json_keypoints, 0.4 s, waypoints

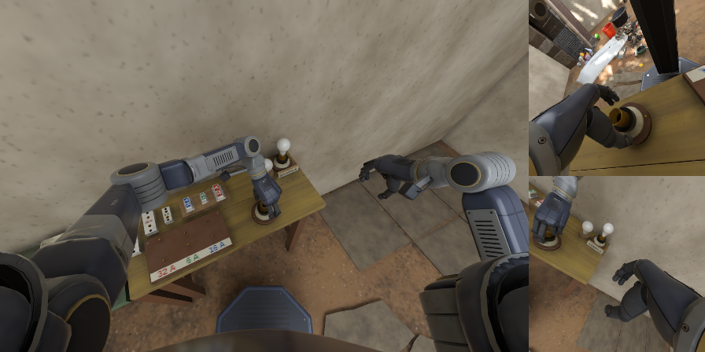R 409 -310 242, 0 0 -100, 91 42 0, 50, tips 15 14 124, 24 79 125, 6 79 126, -10 40 66, -21 39 60. L 433 -3 65, 0 1 -100, 79 62 0, 74, tips 17 -1 124, 23 -90 126, 5 -90 125, -10 -42 60, -22 -40 54. Base. Head 0 55. Camera 105 -2 737, 56 0 -83, 0 -100 0
{"right": {"points": [408.3, -309.6, 362.5, 376.9, -324.2, 242.4, 440.3, -294.9, 242.6], "thumb": [14.7, 13.9, 124.4], "index": [24.1, 78.7, 125.2], "middle": [6.5, 79.0, 125.6], "ring": [-9.7, 40.0, 66.2], "little": [-21.4, 39.5, 59.7]}, "left": {"points": [433.1, -3.6, 185.2, 469.7, 26.1, 65.3, 395.8, -31.6, 65.1], "thumb": [16.8, -1.4, 124.3], "index": [23.3, -90.4, 125.6], "middle": [5.4, -89.9, 125.3], "ring": [-9.7, -41.7, 60.2], "little": [-21.7, -40.0, 54.0]}, "base": [0.0, 0.0, 0.000], "head": [0.000, 0.969]}

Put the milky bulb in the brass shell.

{"right": {"points": [408.3, -309.5, 362.5, 377.0, -324.1, 242.5, 440.3, -294.9, 242.6], "thumb": [14.6, 14.2, 124.3], "index": [24.0, 78.3, 125.1], "middle": [6.3, 78.8, 125.1], "ring": [-9.7, 40.7, 65.5], "little": [-20.9, 39.5, 59.0]}, "left": {"points": [434.8, -3.2, 222.1, 456.0, 39.7, 102.3, 414.0, -44.8, 101.8], "thumb": [15.6, -1.6, 124.3], "index": [23.3, -91.7, 125.5], "middle": [5.5, -91.1, 125.2], "ring": [-9.6, -39.5, 65.5], "little": [-21.5, -38.7, 59.4]}, "base": [-0.2, 0.1, 0.000], "head": [0.002, 0.967]}
